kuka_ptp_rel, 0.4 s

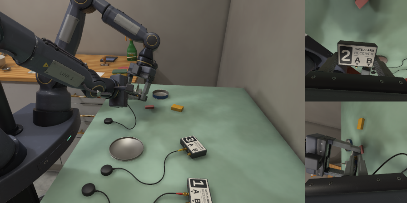R joints -19 39 23 114 -15 -11 47, 425 175 120, 36 78 -50, 13 -58 -81, 8. L joints 0 22 -11 96 9 76 53, 411 216 106, -22 -45 -87, 90 -43 0, 84. Torso joints 509. Camera 640 -515 467, -18 87 -46, 98 21 1

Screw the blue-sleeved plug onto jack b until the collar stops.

R: PTP_REL {A1 5.35, A2 1.80, A3 7.07, A4 -0.11, A5 21.09, A6 0.25, A7 20.69}
R: GRIP(0.0)
L: GRIP(72.0)
